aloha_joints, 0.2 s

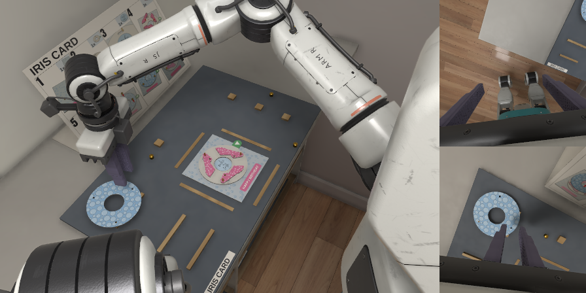R joints -56 131 42 81 -64 75 30, 515 -385 69, -1 0 -100, -20 -98 0, 27. L joints 129 16 -91 93 -52 97 -101, 358 18 270, 0 0 -100, 0 -100 0, 128. Torso joints 293. Base. Camera 292 77 718, 2 -63 -77, -100 -1 -2
[2.246, 0.275, -1.586, 1.622, -0.911, 1.698, -1.755, 1.00, -0.970, 2.292, 0.735, 1.409, -1.110, 1.313, 0.530, 0.21, 0.293, 0.000, 0.000, 0.000]

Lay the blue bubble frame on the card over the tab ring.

[2.247, 0.275, -1.585, 1.622, -0.909, 1.699, -1.755, 1.00, -1.023, 2.328, 0.736, 1.363, -1.105, 1.266, 0.573, 0.21, 0.293, 0.000, 0.000, 0.000]
